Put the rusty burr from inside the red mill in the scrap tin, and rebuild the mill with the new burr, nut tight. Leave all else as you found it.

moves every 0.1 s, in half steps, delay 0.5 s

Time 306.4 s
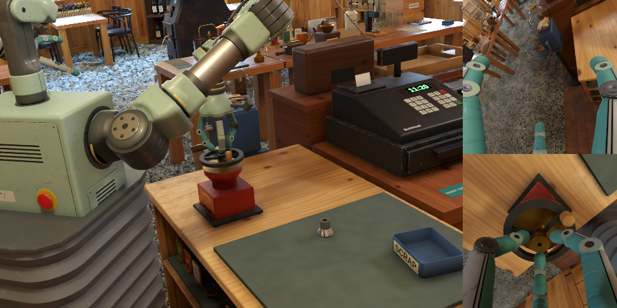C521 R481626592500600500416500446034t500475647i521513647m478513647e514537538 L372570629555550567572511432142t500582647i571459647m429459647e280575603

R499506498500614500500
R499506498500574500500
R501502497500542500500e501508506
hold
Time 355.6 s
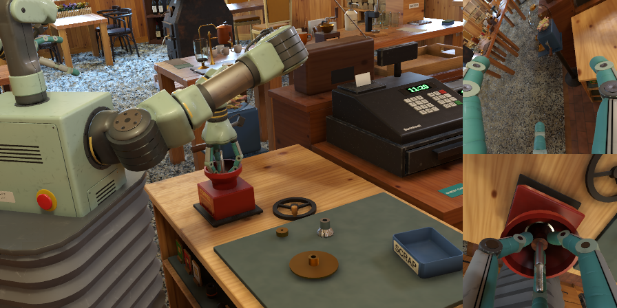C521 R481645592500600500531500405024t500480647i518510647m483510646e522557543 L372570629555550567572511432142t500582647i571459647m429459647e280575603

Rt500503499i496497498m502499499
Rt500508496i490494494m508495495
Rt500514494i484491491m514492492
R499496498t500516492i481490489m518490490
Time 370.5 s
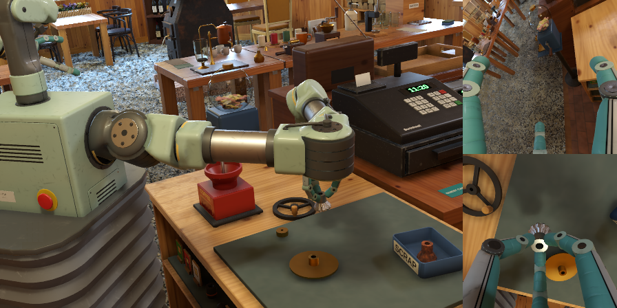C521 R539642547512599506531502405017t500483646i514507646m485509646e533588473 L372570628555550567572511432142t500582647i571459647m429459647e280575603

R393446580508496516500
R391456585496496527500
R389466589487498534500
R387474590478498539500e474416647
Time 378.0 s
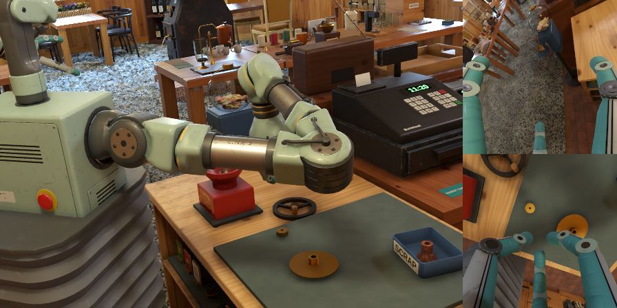C521 R516626535509599506532503405024t500480647i517510646m482510646e532596471 L372570628555550567572511432142t500582647i571459647m429459647e281575603

R526588452498500508500e454516448
R513572473498500505500
R506550486
R501528493
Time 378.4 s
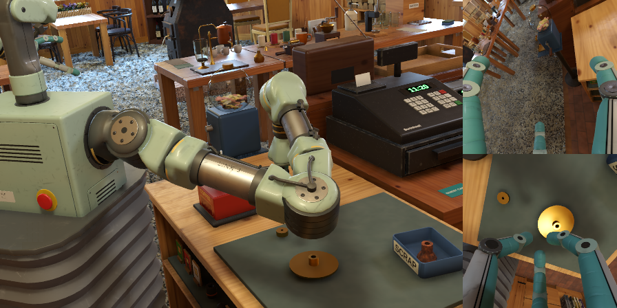C521 R524635519506600503531501405024t500480647i517510646m482510646e522607455 L372570628555550567572511432142t500582647i571459647m429459647e280575603

hold
hold
hold
hold
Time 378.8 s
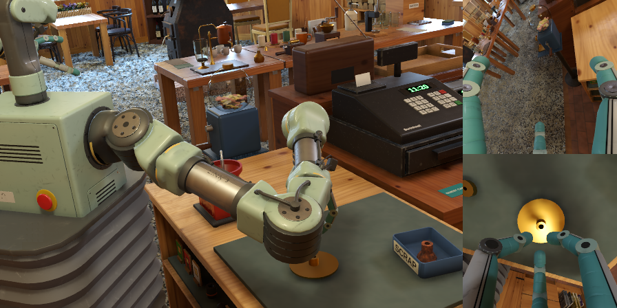C521 R530650509500600500531500405024t500480647i517510646m482510646e513610444 L372570628555550567572511432142t500582647i571459647m429459647e281575603

hold
hold
R497498499
hold
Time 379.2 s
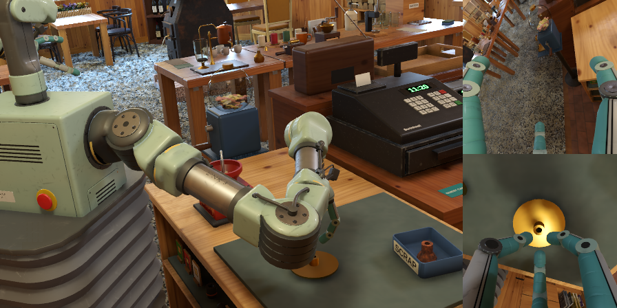C521 R530652509500600500531500405024t500480647i517510646m482510646e513611443 L372570628555550567572511432142t500582647i571459647m429459647e281575603

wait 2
R497514499t500496500i504502500m497502500
R498532501
R497552499i503502500
R497562499
R499558498
R499544498
R499526498
hold
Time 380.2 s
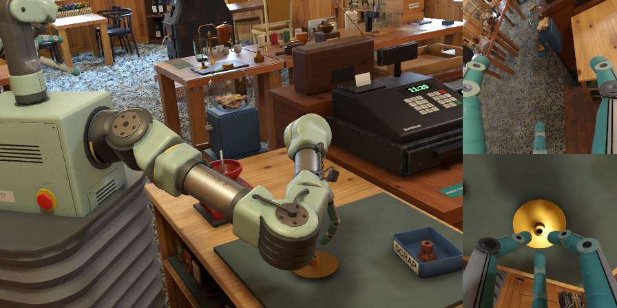C521 R530654509500600500531500405029t500477647i519511646m481511646e512612443 L372570628555550567572511432142t500582647i571459647m429459647e281575603

hold
hold
hold
Rt500504500i497498500m503498500
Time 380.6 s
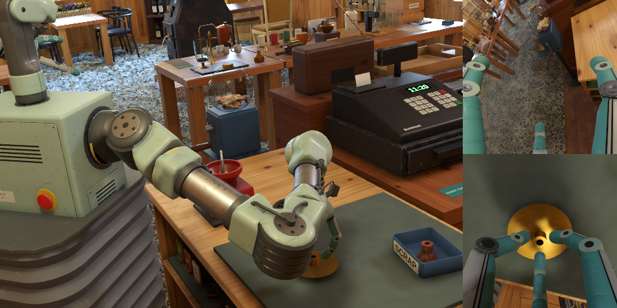C521 R530663509500600500531500405032t500476647i521512646m480512646e510616443 L372570628555550567572511432142t500582647i571459647m429459647e281575603

Rt500505500i496498500m504498500
Rt500505500i496498500m504498500
Rt500505500i496498500m504498500
Rt500505500i496498500m504498500
Rt500505500i496498500m504498500
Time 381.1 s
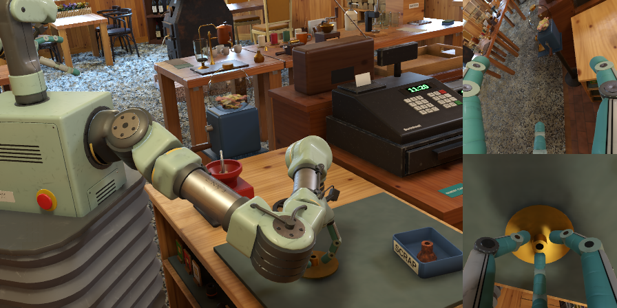C521 R530665509500600500531500405031t500477647i520512646m480512646e510617443 L372570628555550567572511432142t500582647i571459647m429459647e281575603

Rt500500499i496497500m504497500
Rt500504498i496497498m504498498
Rt500509495i490494494m510494494
Rt500514493i484491490m515491490
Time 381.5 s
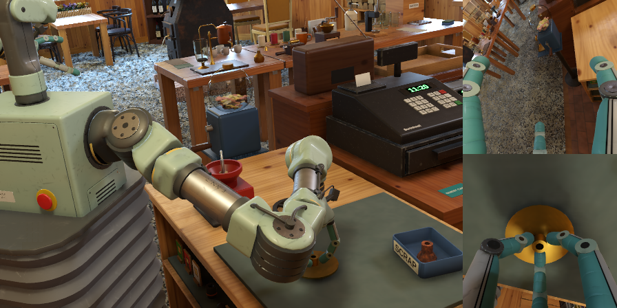C521 R530665509500600500531500405021t500482647i516509647m484509646e510617443 L372570628555550567572511432142t500582647i571459647m429459647e281575603

R497496499t500514493m516491490
R497486499t500513494
R497470499
R496442502501500497500m515490491e514482506
R494414506500500496500
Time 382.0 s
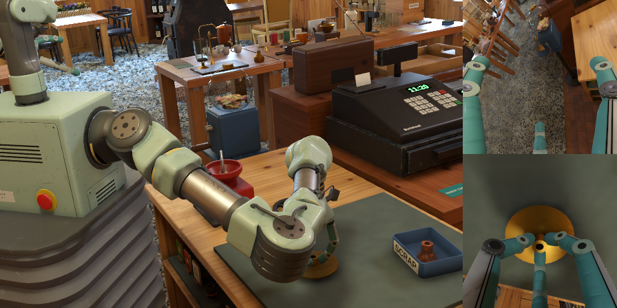C521 R530665509500600500531500405016t500484646i514508646m486508646e510617443 L372570628555550567572511432142t500582647i571459647m429459647e281575603

R488388516502500490500
R479372529502500487500
R466370547503500485500
R457374564504500486500
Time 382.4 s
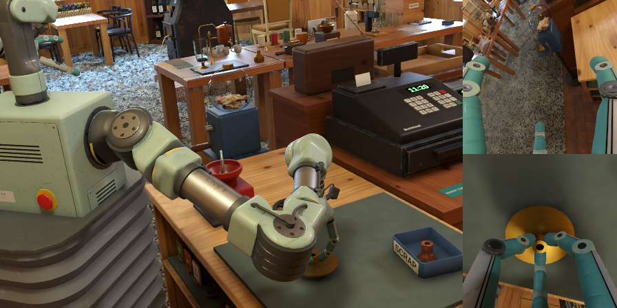C521 R530663509500600500531500405015t500485646i514507646m486508646e510616443 L372570628555550567572511432142t500582647i571459647m429459647e281575603

R449388582505500488500
R442400595506500494500
R436416605
R433428608505500502500i484493491
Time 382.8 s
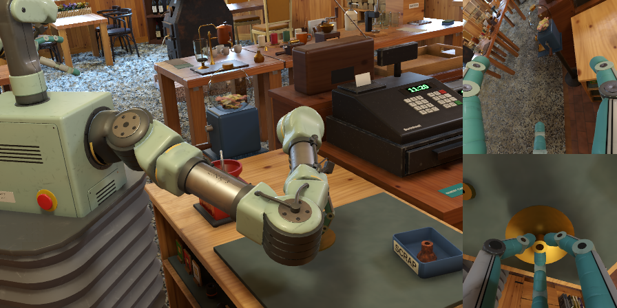C521 R528647512505600501531499405015t500484646i514507646m486508646e514610445 L372570628555550567572511432142t500582647i571459647m429459647e281575603

R431438612505500502500
R428448616506500503500
R425458619508500502500
R423466623510500502500
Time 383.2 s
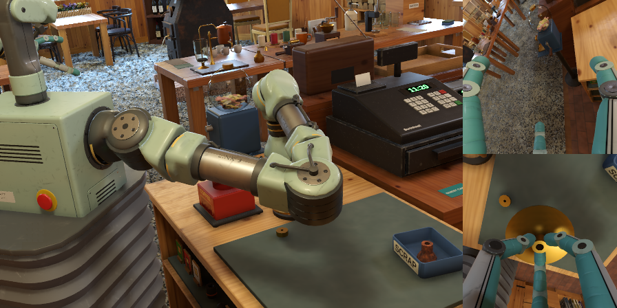C521 R521631525511599504531500405015t500484646i514507646m486508646e525600457 L372570628555550567572511432142t500582647i571459647m429459647e281575603

R419474625513500502500e496386641
R418480627e491408645
R419486629506500508500e481424651
R420490631499500512500e468426656
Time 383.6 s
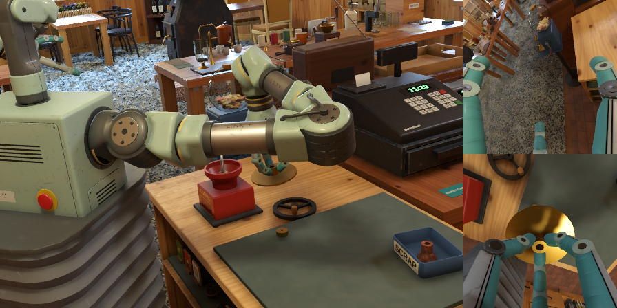C521 R511621542511599506531502405015t500485646i513508646m486508646e534581475 L372570628555550567572511432142t500582647i571459647m429459647e281575603

R423494632492500515500e452426657
R424496629488500516500e441432656
R432502618485500515500
R442508599488500511500
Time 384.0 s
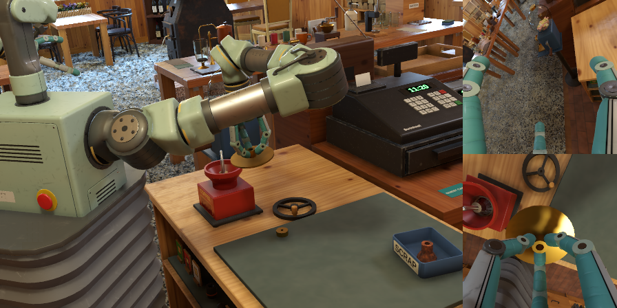C521 R499618561511599510531506405015t500485646i513508646m486508646e534561496 L372570628555550567572511432142t500582647i571459647m429459647e281575603

R460516569490500507500
R476520540
R489516517
hold
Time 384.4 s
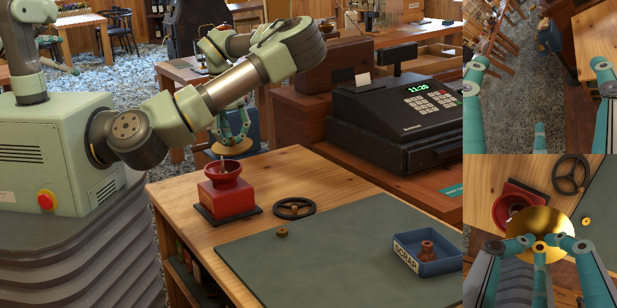C521 R487617581504600505531504405015t500485646i513508646m486508646e528550519 L372570629555550567572511432142t500582647i571459647m429459647e281575603

R499502498
hold
hold
hold
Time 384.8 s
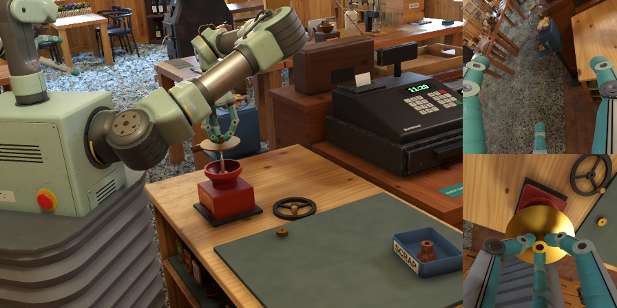C521 R481620592500600500531500405015t500485646i513508646m486508646e521547535 L372570629555550567572511432142t500582647i571459647m429459647e280575603

hold
hold
R503498496
Rt500512495m516489490
hold
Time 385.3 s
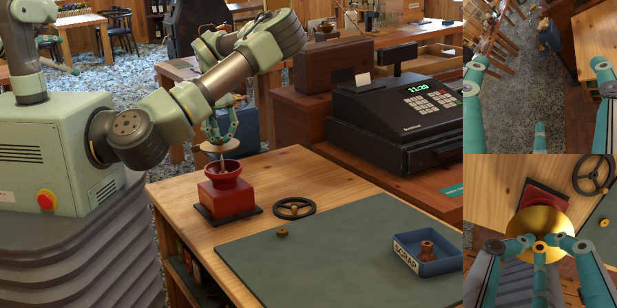C521 R480621593500600500531500405015t500485646i513508646m486508646e521547537 L372570628555550567572511432142t500582647i571459647m429459647e280575603

hold
hold
R501504497503500501500
R501514497505500502500
R501526497506500503500
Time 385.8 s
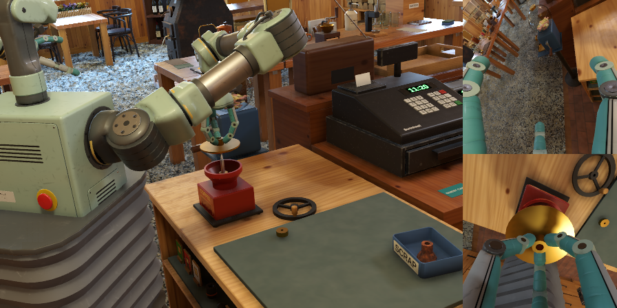C521 R481621593500600500531500405015t500484646i513508646m486508646e521547537 L372570628555550567572511432142t500582647i571459647m429459647e280575603

R501536497
R501540497e502510508
R501542497e498508513
R498544496
R498546496
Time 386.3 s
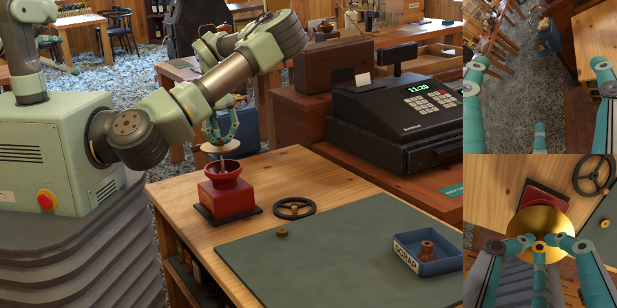C521 R481622593500600501531501405015t500484647i513508646m486508646e522548536 L372570629555550567572511432142t500582647i571459647m429459647e280575603

R498540496
R501530497
hold
hold
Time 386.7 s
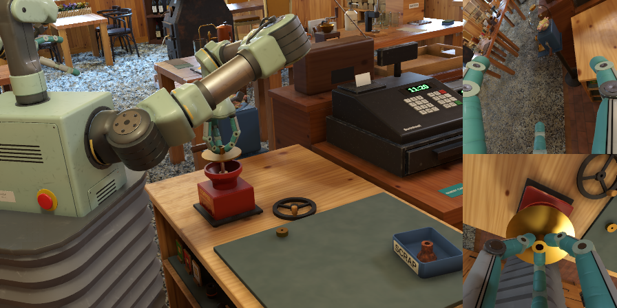C521 R481629593498600503531503405015t500484647i513508646m486508646e522551537 L372570628555550567572511432142t500582647i571459647m429459647e280575603

hold
hold
Rt500509496i489494494m512492493
R499494498t500503499i496498498m504497498
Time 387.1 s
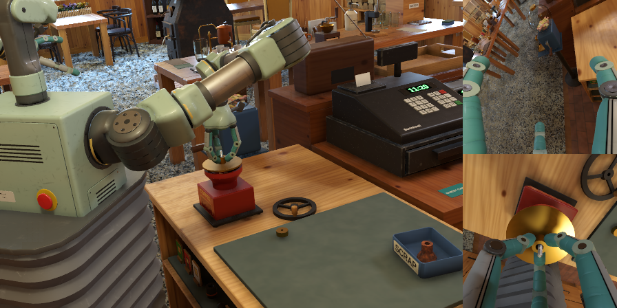C521 R481635593498600503531503405015t500484647i513508646m486508646e523553538 L372570629555550567572511432142t500582647i571459647m429459647e280575603

R499480498t500499500i501500500m499500500
R499462498t500498500i502501500m498501500
R501438497t500497500i503502500m498501500
R509424495502500499500t500496500i503502500m497502500
R536426490509504495500t500494500i505503500m496503500e508472455
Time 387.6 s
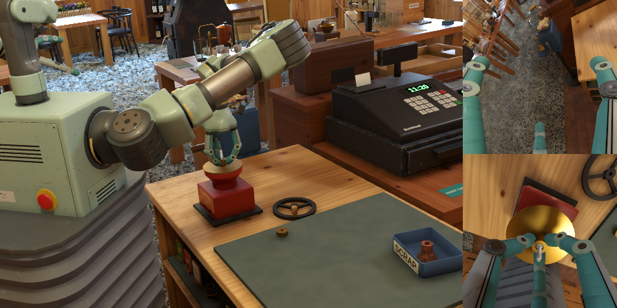C521 R481636593498600503531503405016t500484647i513508646m486508646e523553538 L372570628555550567572511432142t500582647i571459647m429459647e280575603

R566440483516506492500e522486431
R594462477526510484500e534504411
R612484472532512479500m499501500e538516401
R619502473533516473500e539528402
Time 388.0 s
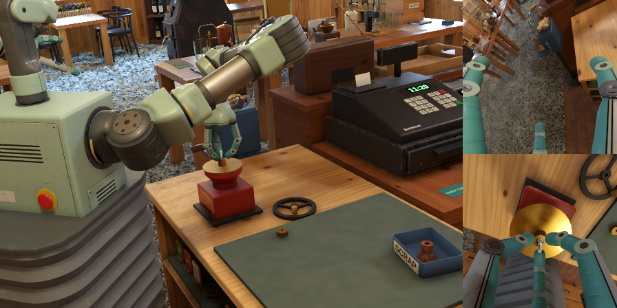C521 R481630593498600503531503405021t500481647i516509646m483509646e522551537 L372570629555550567572511432142t500582647i571459647m429459647e280575603

R622516473532518471500
R620536474523520479500
R617556476510522488500
R603574481495522503500
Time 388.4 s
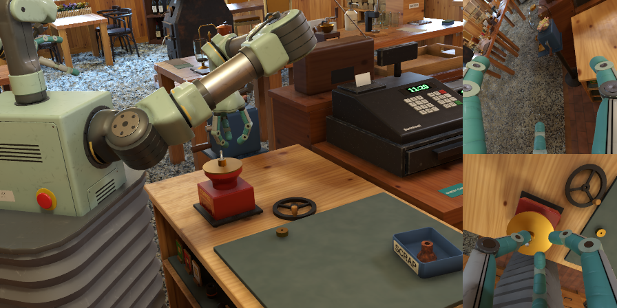C521 R491622591504599511528510404031t500476647i520511646m480511646e525547528 L372570629555550567572511432142t500582647i571459647m429459647e280575603

R590590486481522515500
R570600490472518524500e502524538
R551606493468516529500e494514565
R534604496469512528500e488508579
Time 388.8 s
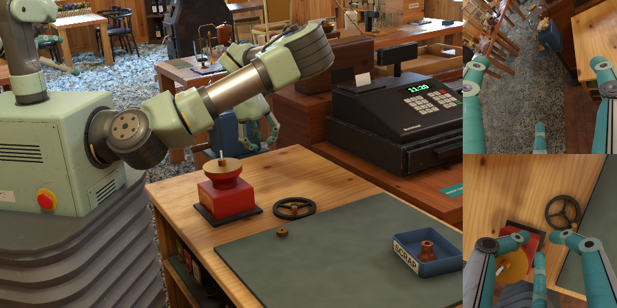C521 R510625588518595526521522405031t500476647i520512646m480512647e531552513 L372570628555550567572511432142t500582647i571459647m429459647e280575603

R520598496476512524500e486508580
R512580496483508516500e487508566
R505558497491506509500e490508549
R503534496
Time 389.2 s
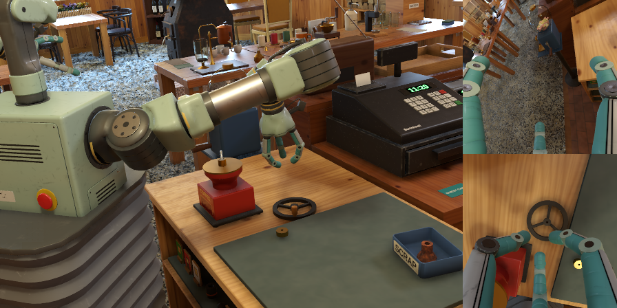C521 R523639586513598515509514401031t500476647i520512646m480512647e533559511 L372570628555550567572511432142t500582647i571459647m429459647e280575603

hold
hold
hold
hold
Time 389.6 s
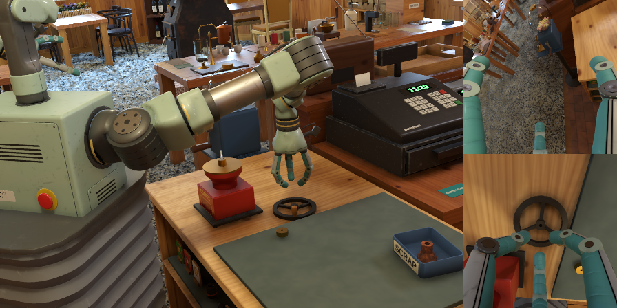C521 R527655585501600500502500400031t500476647i520512646m480512647e531560523 L372570629555550567572511432142t500582647i571459647m429459647e280575603

hold
hold
hold
R497496499
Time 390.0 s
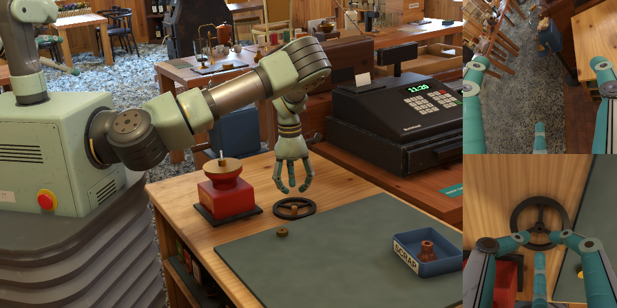C521 R527657585500600500502500400031t500476647i520512646m480512647e531561525 L372570628555550567572511432142t500582647i571459647m429459647e280575603

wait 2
R497516499e496504518
R499538498e494510528
R498560496e495522537
R499570498e494526540
R498564496e493524538
R499550498e493520533
R498530496e493508524
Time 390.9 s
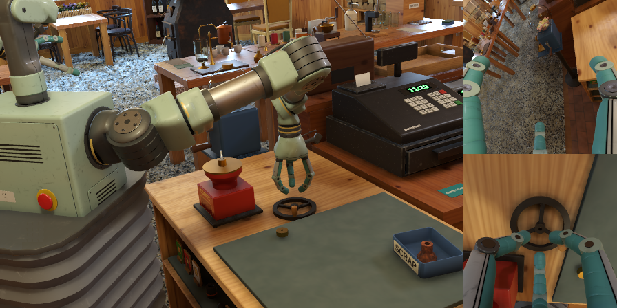C521 R527658585500600500502500400031t500476647i520512646m480512647e531561525 L372570628555550567572511432142t500582647i571459647m429459647e280575603

Re495506516
hold
hold
hold
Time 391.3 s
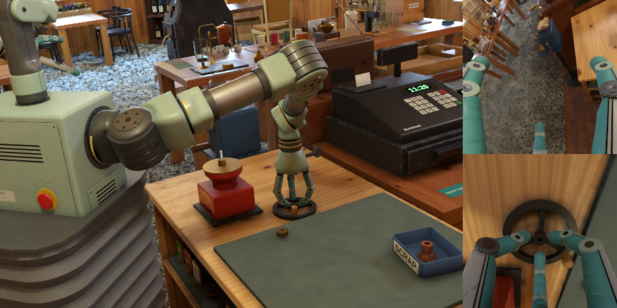C521 R527669585500600500502500400031t500476647i520512646m480512647e529564531 L372570629555550567572511432142t500582647i571459647m429459647e280575603

Rt500505500i497498501m503498500
Rt500506500m504498500
Rt500506500i496498500m504498500
Rt500506500i495497500m504497500
Rt500506500i495497500m504497500
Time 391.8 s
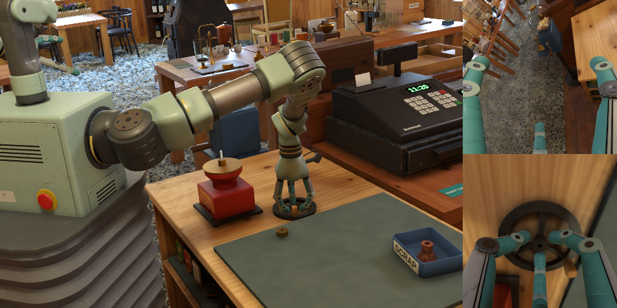C521 R527671585500600500502500400031t500476647i520512646m480512647e529564533 L372570628555550567572511432142t500582647i571459647m429459647e280575603

Rt500501500i495497500m504497500
Rt500500499i499500499m505498500
Rt500507497i493496496m506497497
Rt500513494i487492492m511494493
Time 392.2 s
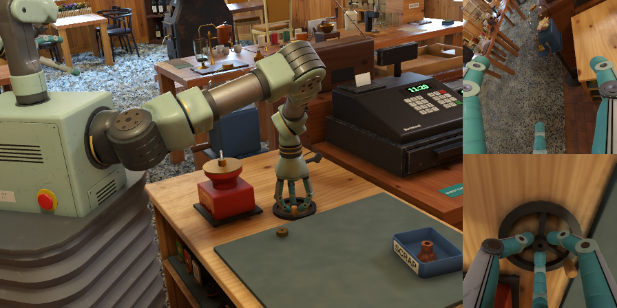C521 R527671585500600500502500400022t500482647i517510647m483510647e529564533 L372570628555550567572511432142t500582647i571459647m429459647e280575603

Rt500515493i484491491m513493491
R499496498t500511495i487492493m511494494
R499486498
R499470498
R497440499504498495500i486491493m512493494
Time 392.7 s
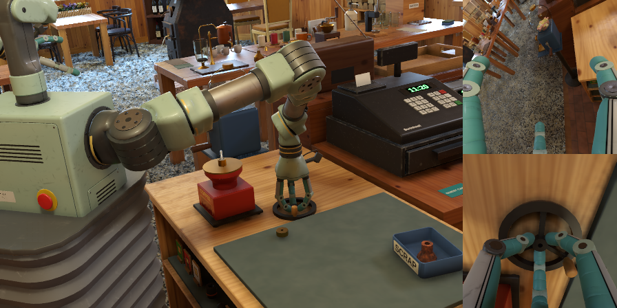C521 R526671585500600500502500400017t500484647i515509647m486508647e529564533 L372570628555550567572511432142t500582647i571459647m429459647e280575603

R495412498509494491500t500512494i485490491m513492492
R490388498517490482500t500513494i483489490m515492491
R486378496525486475500t500514494i483488490m516492491e490420439
R480378497529482469500e489422433
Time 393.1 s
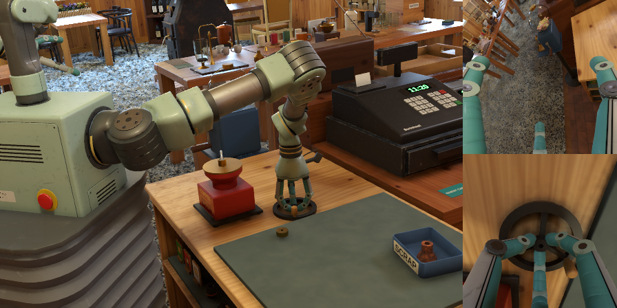C521 R527670585500600500502500400016t500485647i514509647m486508646e529564532 L372570628555550567572511432142t500582647i571459647m429459647e280575603

R475384495532480467500e485430438
R468388499531478465500e481432447
R458388502529476469500
R442384506521472475500
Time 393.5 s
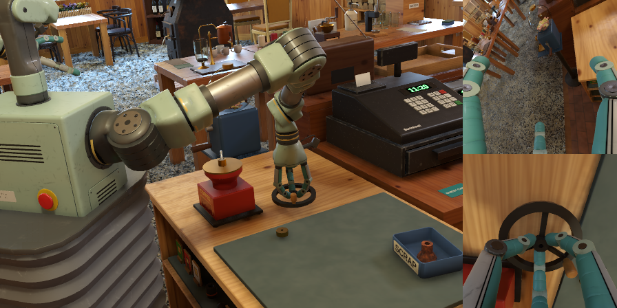C521 R526659585505600505505505400015t500486647i514509647m487507646e528557528 L372570628555550567572511432142t500582647i571459647m429459647e280575603

R427384507509470484500
R414396512494470497500
R406414514481470510500e459446524
R401436519469474519500e469470544
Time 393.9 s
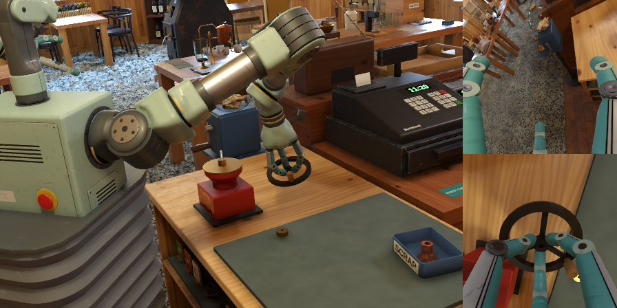C521 R523641585521595523517520404015t500486647i515509647m487508646e527545517 L372570628555550567572511432142t500582647i571459647m429459647e280575603

R398456521466476525500e482496560
R393474521462478527500e488514579
R388486519461478525500e488524592
R390502518464482522500i482487489e485530599
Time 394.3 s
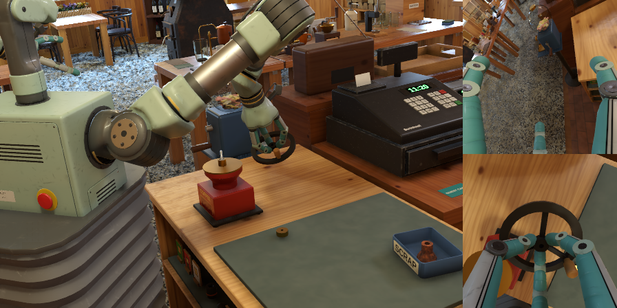C521 R511623588523593530535521409015t500486647i514509647m487508646e520532514 L372570628555550567572511432142t500582647i571459647m429459647e280575603

R398516516471486518500e486538596
R424526511482490512500e492538574
R454528504
R479522500
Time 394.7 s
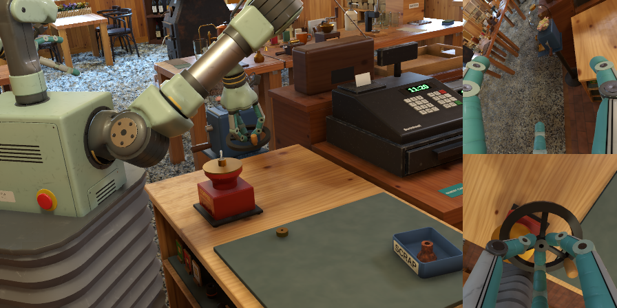C521 R497619590510598516543510410015t500486647i515509647m487508646e517531520 L372570629555550567572511432142t500582647i571459647m429459647e280575603

R494512497498500501500
hold
hold
hold
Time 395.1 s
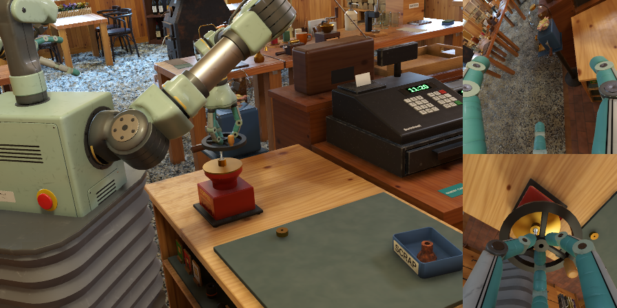C521 R482621593501600501550501413015t500486647i515509647m487508646e515536534 L372570629555550567572511432142t500582647i571459647m429459647e280575603

hold
hold
hold
R503496496
